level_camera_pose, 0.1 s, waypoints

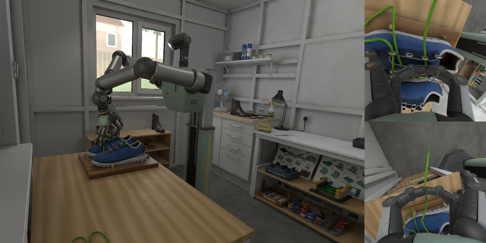R -461 280 1387, 1 97 23, 94 -8 33, 0, tips 0 -8 129, 23 78 145, 0 4 130, -23 80 145. L -370 315 1189, 25 94 22, 73 -34 60, 0, tips 0 8 129, 23 -97 134, 0 -5 131, -23 -87 141. Base. Camera 1216, 1 17 99, 100 -5 0
R385570597501597523594492533000t500500500i500500500m500500500r500500500 L408579547525594522573466560000t500500500i500500500m500500500r500500500 B500500500

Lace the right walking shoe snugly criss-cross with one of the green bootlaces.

R385570596501597523594492533000t500508495m500487491 L408579547526594523573465559000t500491494i500509506m500514491r500507504
